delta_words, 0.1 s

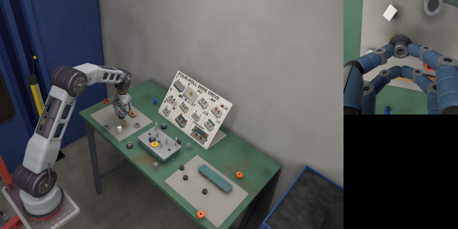R -192 1059 1223, 0 100 1, -89 -1 46, 15, tips 19 -15 146, 18 16 147, -18 6 143, -18 -6 143. Base. Camera 1156, 6 65 76, 100 -9 0

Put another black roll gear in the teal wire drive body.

R right 49 up 7 near 42 cw 17 close 15t500515493i500478490m500488494r500512494 B500500500
